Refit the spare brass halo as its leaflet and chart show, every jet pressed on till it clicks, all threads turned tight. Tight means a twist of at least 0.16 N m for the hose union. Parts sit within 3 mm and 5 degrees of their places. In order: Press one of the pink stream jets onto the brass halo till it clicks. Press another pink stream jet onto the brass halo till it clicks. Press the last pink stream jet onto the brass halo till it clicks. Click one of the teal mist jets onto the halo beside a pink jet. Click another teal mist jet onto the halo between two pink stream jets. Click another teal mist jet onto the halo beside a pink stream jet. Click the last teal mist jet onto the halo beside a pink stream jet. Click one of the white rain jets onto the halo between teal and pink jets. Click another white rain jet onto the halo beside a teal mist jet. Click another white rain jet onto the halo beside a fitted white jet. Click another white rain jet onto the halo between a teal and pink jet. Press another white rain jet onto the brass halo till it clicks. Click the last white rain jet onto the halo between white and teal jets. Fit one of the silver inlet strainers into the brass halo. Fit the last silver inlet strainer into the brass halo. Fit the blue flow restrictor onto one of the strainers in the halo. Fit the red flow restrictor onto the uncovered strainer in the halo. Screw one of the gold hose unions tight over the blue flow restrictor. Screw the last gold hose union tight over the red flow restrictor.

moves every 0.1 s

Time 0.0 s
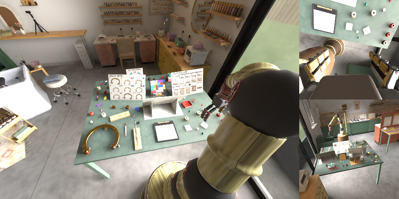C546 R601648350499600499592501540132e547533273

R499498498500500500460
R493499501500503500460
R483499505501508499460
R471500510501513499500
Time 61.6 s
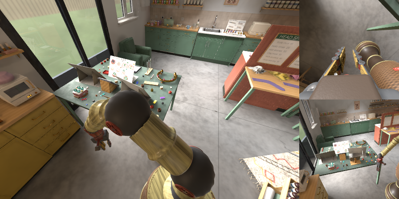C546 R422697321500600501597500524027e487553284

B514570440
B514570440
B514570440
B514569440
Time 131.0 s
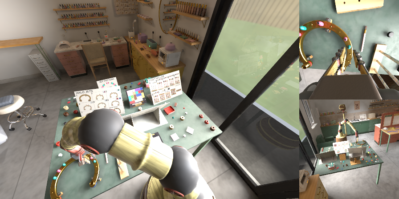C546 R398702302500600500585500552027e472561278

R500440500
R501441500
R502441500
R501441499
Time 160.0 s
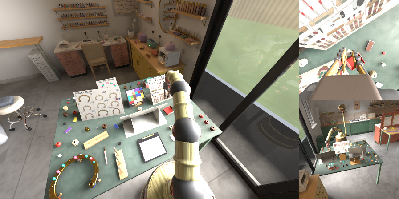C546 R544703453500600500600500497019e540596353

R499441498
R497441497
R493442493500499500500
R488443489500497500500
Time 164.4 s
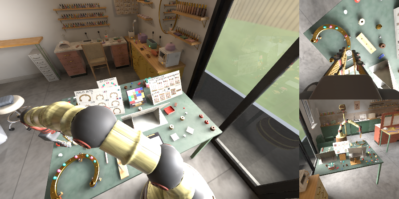C546 R371670315501600500512500599019e464565282

R498555497
R502557499
R502554500
R503548500
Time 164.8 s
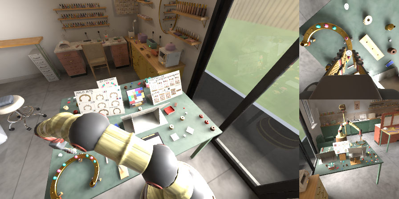C546 R369696313501600500511500599019e457575283

R502538501
R503526501
R503515500
R502508499
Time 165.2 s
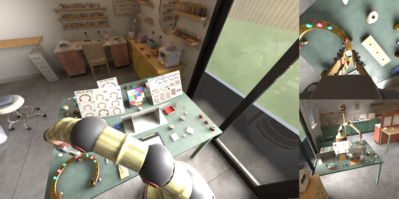C546 R370708313501600500511500599019e454581285

R502505499
hold
hold
hold
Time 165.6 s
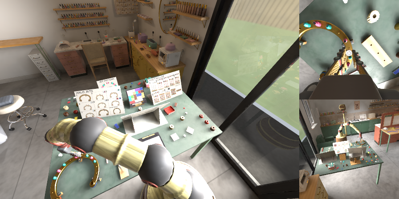C546 R370711313500600500511500599019e453582285

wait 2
R502498500
R503498501
hold
R503498500
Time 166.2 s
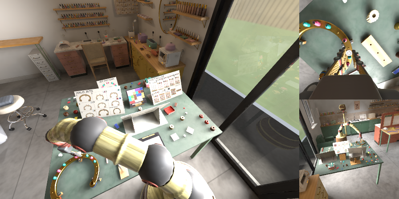C546 R370711313500600500511500599019e453582285

hold
hold
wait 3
R501507499
R500515498
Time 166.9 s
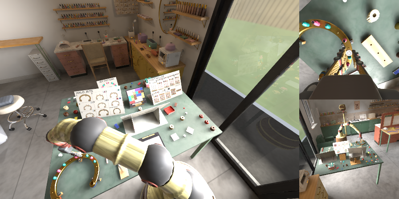C546 R370712313500600500511500599019e453582285

R500517498
R500511499
R502507499
R502505499
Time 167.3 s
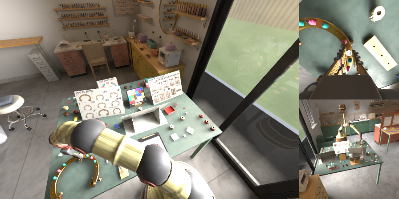C546 R370719313501600500511500599019e451586286

R501502499
hold
hold
R501502499
R501503499
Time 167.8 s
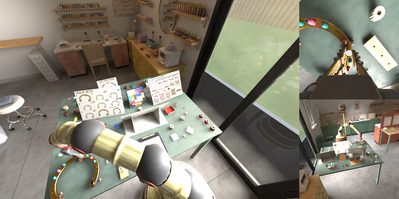C546 R369719313501600500511500599019e450587286

R502506499
R502508499
R502511499
R502512499
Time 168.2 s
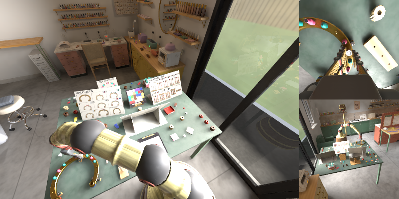C546 R369720313500600500511500599019e449588286

R502513499
R502511499
hold
R502510499
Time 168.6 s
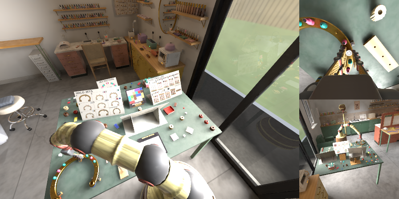C546 R368721314500600500511500599019e447589287

R502507499
R502502499
R502499499
R501496499
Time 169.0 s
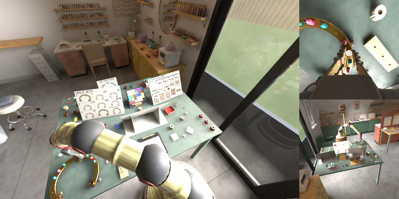C546 R369720313501600500511500599019e449588286

R501495499
hold
hold
R501495499500500501512
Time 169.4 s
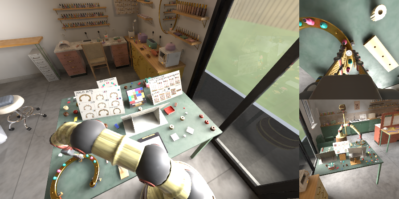C546 R370720313501600500511500599019e450587285

hold
hold
hold
hold
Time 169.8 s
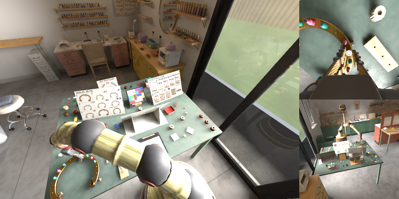C546 R370720313500600500511500599024e451587285

hold
hold
hold
R502492500
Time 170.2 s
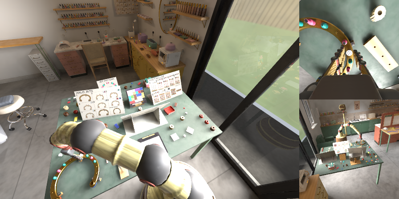C546 R370720313500600500511500599031e450587286

R502479500
R501463500
R502452499
R502445499
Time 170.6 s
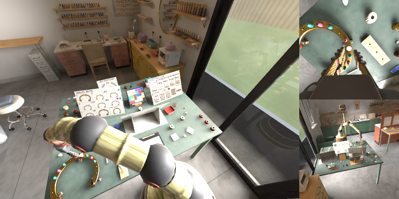C546 R370707313500600500511500599031e455579284

R501443499
R501442500
R501441500
R504441501
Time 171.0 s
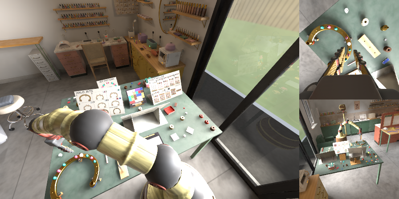C546 R370683313500600500511500599031e461568282

R508441502500501499500
R515444505500503499500
R522448509500504500500
R532455514500506500500
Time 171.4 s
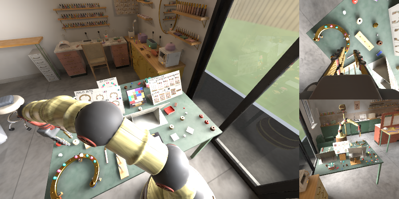C546 R377658316500600500515500599031e470558281

R541463519500508500500
R547474522500509499500
R550484523500510499500
R552492523500511499500
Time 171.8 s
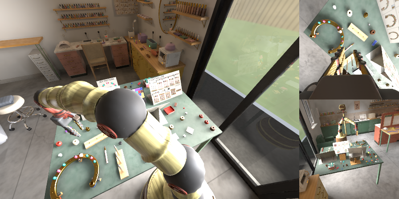C546 R395649325499600500529500596031e485548280

R553497524500511499500
R553499524500511499500
R553499524500511499500
R554499524500510499500
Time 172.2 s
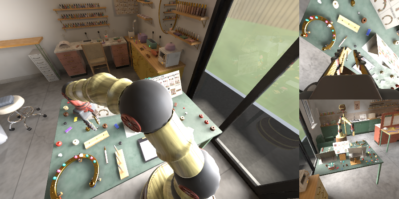C546 R417649335500600500544501590031e498543280

R553498525501510500500
R553499525501511499500
R553499524500511499500
R553499524500510499500
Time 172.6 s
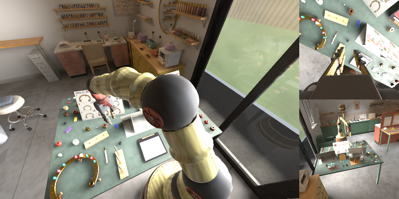C546 R438649346499600499557501582031e509539280

R553498525500510499500
R554498525501511499500
R554499525501511499500
R554499524500511499500
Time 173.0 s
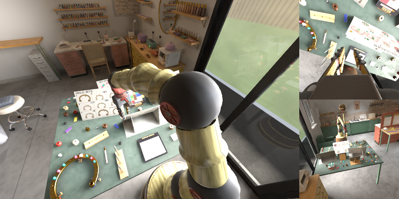C546 R457649355499600500568501574031e518537279

R553499524500511499500
R553499525501510499500
R553499525501510499500
R553498525501511499500
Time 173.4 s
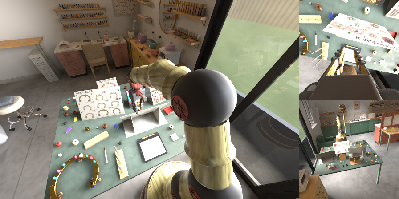C546 R481648366499600500579501561031e523537279

R554499525500511499500
R554499525500510499500
R553499525501510499500
R553499525501511499500
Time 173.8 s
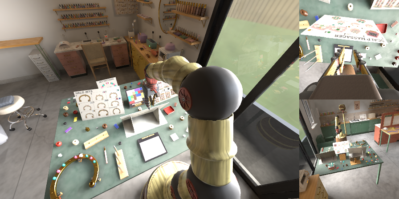C546 R503648376499600500588501548031e528537283

R553499525501511499500
R554499525500511499500
R553499525500510498500
R553499525500510498500
